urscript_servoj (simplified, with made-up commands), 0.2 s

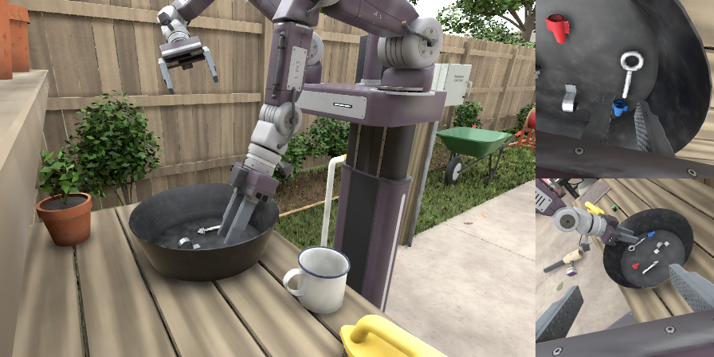R joints 27 38 92 47 79 67, 453 -180 346, 8 76 -64, 91 -32 -27, 110. L joints -7 65 108 12 -22 -11, 522 153 65, 48 2 -88, 7 100 6, 28. Torso joints 831. Camera 760 639 386, -53 -78 -34, -83 56 3
right: servoj([0.4749, 0.6706, 1.6020, 0.8171, 1.3705, 1.1699])
right: rq_move(0)
left: servoj([-0.1169, 1.1275, 1.8890, 0.2148, -0.3792, -0.1858])
left: rq_move(190)
set_torso([0.831])

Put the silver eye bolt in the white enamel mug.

left: servoj([-0.1001, 1.1398, 1.9006, 0.1243, -0.4247, -0.0227])
